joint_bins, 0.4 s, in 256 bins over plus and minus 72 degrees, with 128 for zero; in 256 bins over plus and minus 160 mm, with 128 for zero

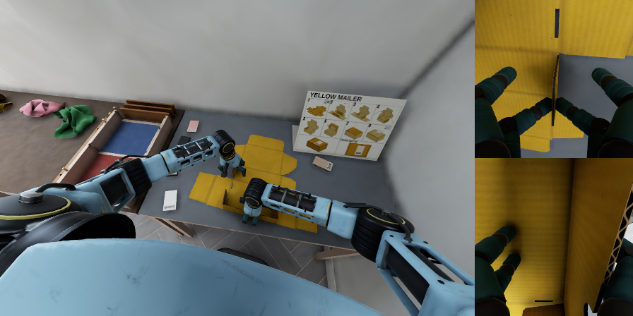R joints 45 9 -97 79 47 -71 -102, 333 20 816, 1 -1 -100, -100 -3 -1, 81, tips 18 -49 132, 19 48 131, -19 49 131, -19 -49 131. L joints 34 28 -58 77 48 -69 -50, 487 142 854, 10 -15 -98, -3 99 -15, 81, tips 18 49 131, 19 -48 131, -19 -7 126, -19 8 126. Torso joints 860. Base. Camera 117 20 1547, 52 15 -84, 28 -96 0

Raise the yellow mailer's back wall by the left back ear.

128 128 128 128 128 128 128 143 129 137 128 128 116 128 128 116 128 128 139 128 128 128 128 128 128 128 128 185 128 128 128 128 128 128 128 129 127 128 128 128 128 128 128 128
